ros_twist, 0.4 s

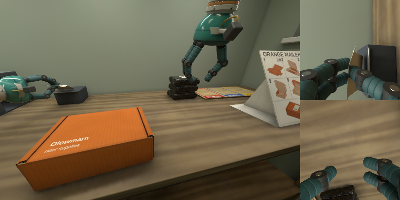R 507 -170 1004, 22 1 -97, 3 100 1, 37, tips 0 -27 145, 12 26 147, -12 27 147. L 649 403 945, 96 -25 -13, -13 -1 -99, 0, tips 0 5 144, 12 -6 146, -12 -7 146. Base. Head -2 23. Camera 200 -4 1056, 92 -4 -38, -4 -100 0

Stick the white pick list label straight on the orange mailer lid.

right_twist: {linear: {x: 0.121, y: 0.043, z: 0.027}, angular: {x: 0.02, y: 0.36, z: -0.07}}
right_gripper: {position: 0.037}
right_thumb: {thumb_x: 0.000, thumb_y: 0.000, thumb_z: 0.000}
right_index: {index_x: 0.000, index_y: 0.000, index_z: 0.000}
right_middle: {middle_x: 0.000, middle_y: 0.000, middle_z: 0.000}
left_twist: {linear: {x: -0.094, y: -0.131, z: 0.105}, angular: {x: -0.05, y: 0.22, z: 0.06}}
left_gripper: {position: 0.000}
left_thumb: {thumb_x: 0.000, thumb_y: 0.000, thumb_z: 0.000}
left_index: {index_x: 0.000, index_y: 0.000, index_z: 0.000}
left_middle: {middle_x: 0.000, middle_y: 0.000, middle_z: 0.000}
cmd_vel: {linear: {x: 0.000, y: 0.000}, angular: {z: 0.000}}
head: {pan: 0.00, tilt: 0.00}
